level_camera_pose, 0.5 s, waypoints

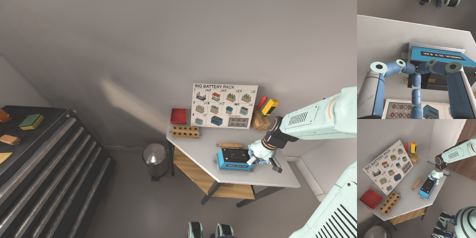R 370 579 267, -1 100 0, -90 -1 44, 6, tips 0 -11 132, 10 5 132, -10 5 132. Base. Camera 682, 0 72 69, 100 0 0
R592645317499600500410499544006t500500500i500500500m500500500 B500500500

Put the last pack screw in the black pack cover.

R592646317499600500410499544004i498500499m501499499
